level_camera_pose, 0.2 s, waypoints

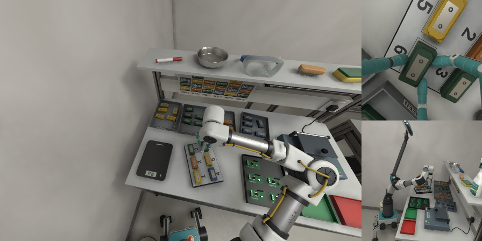R 131 675 283, 1 100 1, -98 1 -18, 36, tips 0 -29 199, 19 12 199, -19 12 199. Base. Camera 737, 0 82 57, 100 0 0
R533669321501600501402501482036t500500500i500500500m500500500 B500500500

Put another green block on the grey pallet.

R533669321501600500402501483021t500507499i502496500m500493499
